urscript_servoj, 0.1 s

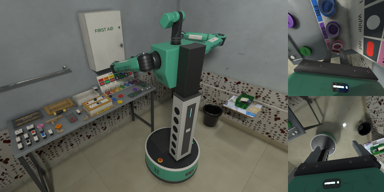R joints 105 80 -94 131 -81 97 -127, 404 -363 1075, 0 0 -100, -1 -100 0, 110. L joints 69 17 -83 72 -109 84 -47, 666 60 826, 0 0 -100, 98 -19 0, 25. Torso joints 656. Base. Camera -867 780 1605, 75 -40 -53, -49 -87 -3
servoj([1.8372, 1.3901, -1.6337, 2.2949, -1.4103, 1.6859, -2.2210]) # right
rq_move(0) # right
servoj([1.2078, 0.3015, -1.4536, 1.2548, -1.9000, 1.4646, -0.8130]) # left
rq_move(196) # left
set_torso([0.656])
set_base([0.000, 0.000, 0.0000])

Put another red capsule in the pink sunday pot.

servoj([1.2091, 0.3031, -1.4525, 1.2412, -1.8972, 1.4622, -0.8278]) # left
rq_move(203) # left
